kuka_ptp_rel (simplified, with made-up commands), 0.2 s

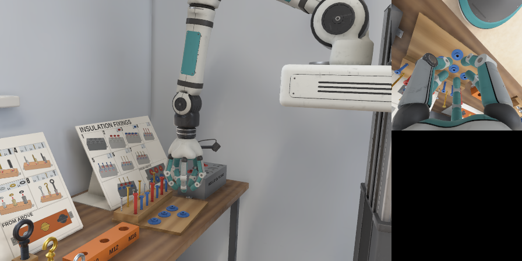R joints 8 53 119 1 8 -81, 460 -53 108, 0 0 -100, 31 95 0, 39, tips 0 -27 147, 26 -9 147, 16 22 147, -16 22 147, -26 -9 147. Torso joints 864. Base. Camera 99 858 432, 34 -93 -15, -94 -35 3

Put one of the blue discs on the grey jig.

PTP_REL {A1 -0.21, A2 4.60, A3 -2.76, A4 0.39, A5 -1.84, A6 -0.18}
GRIP(38.6)
